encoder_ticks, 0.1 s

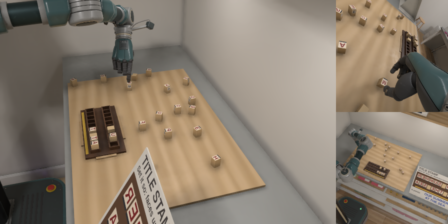R joints 94 -1 -117 67 -84 104 -13, 538 12 71, -1 -1 -100, -20 -98 1, 21, tips 15 22 124, 15 73 125, 6 44 74, -10 40 66, -22 39 60. Torso joints 676. Base. Camera 390 -1030 643, 23 78 -58, 96 -27 1
3112,2035,718,2814,1097,3226,1901,21,15,22,124,15,73,125,6,44,74,-10,40,66,-22,39,60,676,0,0,2048

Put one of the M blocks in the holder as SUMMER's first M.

3094,2031,728,2803,1072,3226,1897,21,15,22,124,15,72,125,6,44,74,-10,40,66,-21,39,59,677,0,0,2048
